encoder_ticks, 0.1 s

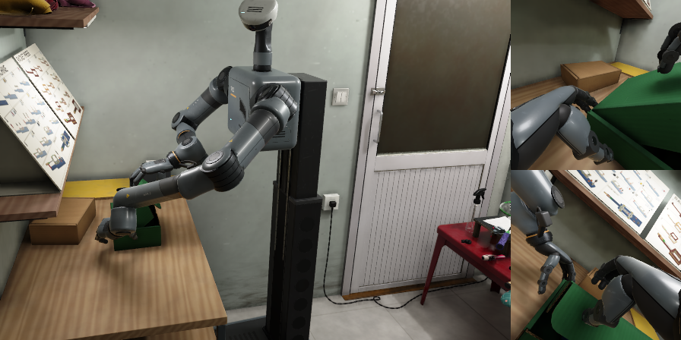R joints 32 42 -82 125 -22 -89 95, 451 -28 177, 37 -1 -93, 93 -3 37, 48, tips 16 12 124, 26 77 125, 6 77 125, -15 78 121. L joints 49 44 -72 77 127 -33 -19, 540 36 63, -41 -54 -73, -80 60 0, 77, tips 16 0 123, 28 -94 125, 6 -94 125, -17 -94 121. Torso joints 788. Base. Camera 639 1490 807, -34 -88 -34, -94 35 4
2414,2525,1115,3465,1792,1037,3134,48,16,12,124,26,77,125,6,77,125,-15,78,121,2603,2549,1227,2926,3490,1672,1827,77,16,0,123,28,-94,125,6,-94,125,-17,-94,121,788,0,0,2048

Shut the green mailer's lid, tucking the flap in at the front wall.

2415,2526,1114,3461,1789,1040,3135,31,17,20,124,26,77,125,6,78,125,-16,78,121,2603,2548,1227,2924,3490,1669,1825,76,17,0,123,28,-91,125,6,-94,125,-16,-94,121,788,0,0,2048
